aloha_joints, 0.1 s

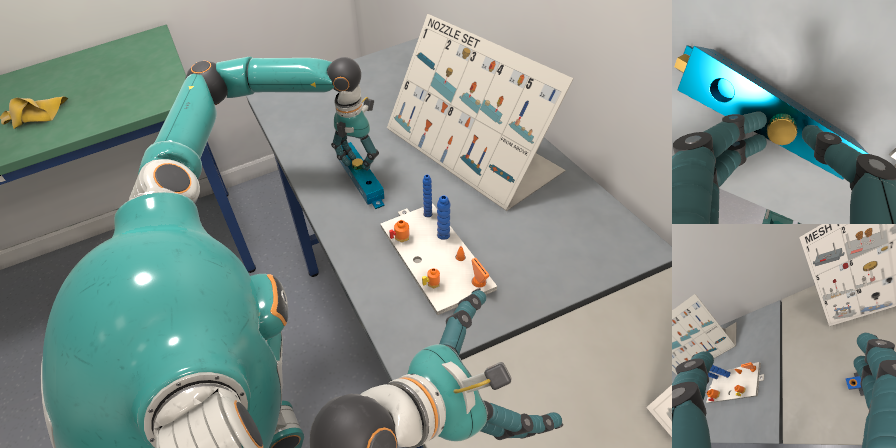R joints 25 79 51 139 -90 89 -26, 387 -320 329, 83 25 -50, 2 -91 -42, 126, tips 0 -75 146, 12 74 147, -12 74 147. L joints 72 87 -53 100 -86 88 -28, 471 395 54, 1 0 -100, 50 -87 1, 32, tips 0 25 145, 12 -24 147, -12 -24 146. Torso joints 449. Base. Camera 175 -558 885, 15 68 -72, 92 -36 -14
[1.263, 1.515, -0.921, 1.748, -1.501, 1.539, -0.493, 0.25, 0.000, 0.025, 0.145, 0.012, -0.024, 0.147, -0.012, -0.024, 0.146, 0.435, 1.380, 0.887, 2.424, -1.570, 1.545, -0.452, 1.00, 0.000, -0.075, 0.146, 0.012, 0.074, 0.147, -0.012, 0.074, 0.147, 0.449, 0.000, 0.000, 0.000]

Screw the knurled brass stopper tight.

[1.262, 1.508, -0.919, 1.744, -1.508, 1.542, -0.003, 0.26, 0.000, 0.026, 0.146, 0.012, -0.024, 0.147, -0.012, -0.024, 0.146, 0.435, 1.381, 0.888, 2.424, -1.570, 1.545, -0.453, 1.00, 0.000, -0.075, 0.146, 0.012, 0.074, 0.147, -0.012, 0.074, 0.147, 0.449, 0.000, 0.000, 0.000]
